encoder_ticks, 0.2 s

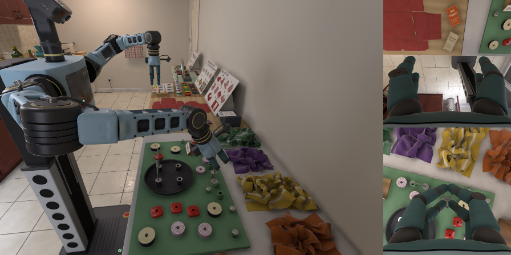R joints 102 56 -111 87 -92 51 -72, 630 -303 1031, 49 13 -86, 25 -97 0, 0, tips 19 -5 131, 19 8 131, -19 9 131, -19 -9 131. L joints 143 68 -124 114 113 -98 131, 402 304 1170, 0 0 -100, 0 -100 0, 112, tips 19 66 131, 19 -66 131, -19 -66 131, -19 66 131. Torso joints 759. Base. Camera 455 -787 1444, 13 87 -48, 99 -14 2
3206,2689,790,3035,1001,2623,1233,0,19,-5,131,19,8,131,-19,9,131,-19,-9,131,3677,2825,640,3340,3333,931,3542,112,19,66,131,19,-66,131,-19,-66,131,-19,66,131,759,0,0,2048

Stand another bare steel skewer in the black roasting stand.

3240,2756,779,3204,921,2653,1356,0,19,-3,129,19,4,129,-19,4,129,-19,-4,129,3678,2826,640,3340,3333,931,3542,112,19,66,131,19,-66,131,-19,-66,131,-19,66,131,759,0,0,2048
